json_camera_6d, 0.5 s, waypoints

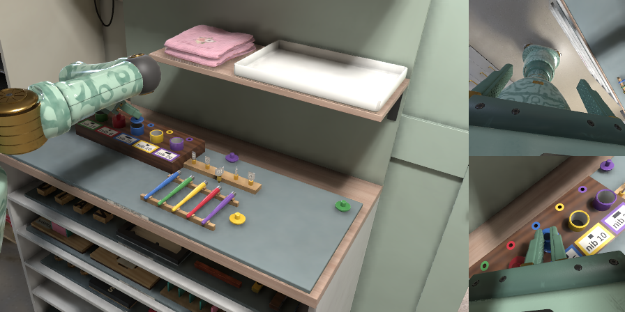R -298 -130 1401, 63 40 66, 48 47 -74, 12. L -675 -213 1053, -4 85 52, 99 -3 13, 110. Base. Camera 1609, 5 -85 -52
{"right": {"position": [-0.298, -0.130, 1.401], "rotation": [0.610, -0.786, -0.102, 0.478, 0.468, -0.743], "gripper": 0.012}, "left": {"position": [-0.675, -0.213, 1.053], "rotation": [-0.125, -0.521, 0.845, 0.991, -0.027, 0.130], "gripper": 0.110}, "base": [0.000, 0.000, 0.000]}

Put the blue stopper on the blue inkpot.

{"right": {"position": [-0.299, -0.121, 1.406], "rotation": [0.610, -0.786, -0.103, 0.478, 0.468, -0.744], "gripper": 0.000}, "left": {"position": [-0.675, -0.213, 1.054], "rotation": [-0.125, -0.519, 0.846, 0.991, -0.028, 0.130], "gripper": 0.110}, "base": [0.000, 0.000, 0.000]}
